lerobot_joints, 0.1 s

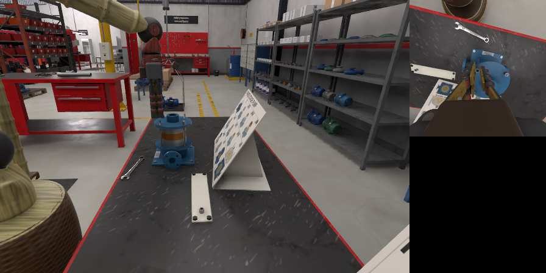R joints -27 -5 22 93 0 68 -164, 473 229 213, 1 1 -100, -20 98 0, 11. Torso joints 48. Camera 552 -614 435, 11 93 -36, 99 -12 1
{"j1.pos": -27.3, "j2.pos": -4.6, "j3.pos": 22.4, "j4.pos": 93.3, "j5.pos": 0.0, "j6.pos": 68.0, "j7.pos": -164.1, "grip.pos": 9, "t1.pos": 48.0}

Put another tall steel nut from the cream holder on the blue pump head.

{"j1.pos": -27.3, "j2.pos": -4.4, "j3.pos": 22.5, "j4.pos": 93.2, "j5.pos": 0.0, "j6.pos": 67.9, "j7.pos": -164.3, "grip.pos": 7, "t1.pos": 48.0}
